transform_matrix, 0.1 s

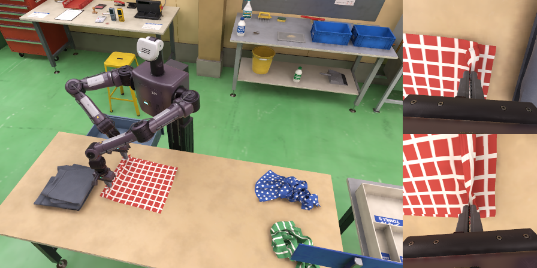R 326 -118 862, -6 18 -98, 28 -94 -19, 2. L 533 -54 862, -3 6 -100, 28 -96 -7, 2. Base. Camera 1018 860 2217, -60 -36 -72, -53 85 1
right matrix: 0.959 0.278 -0.058 0.326 0.284 -0.942 0.177 -0.118 -0.006 -0.186 -0.983 0.862; gripper: 0.002
left matrix: 0.959 0.280 -0.033 0.533 0.282 -0.957 0.064 -0.054 -0.013 -0.071 -0.997 0.862; gripper: 0.002
base: 0.000 0.000 0.000

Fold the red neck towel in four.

right matrix: 0.958 0.277 -0.071 0.324 0.286 -0.939 0.193 -0.117 -0.013 -0.205 -0.979 0.866; gripper: 0.004
left matrix: 0.959 0.281 -0.033 0.534 0.282 -0.956 0.077 -0.052 -0.009 -0.083 -0.996 0.865; gripper: 0.004
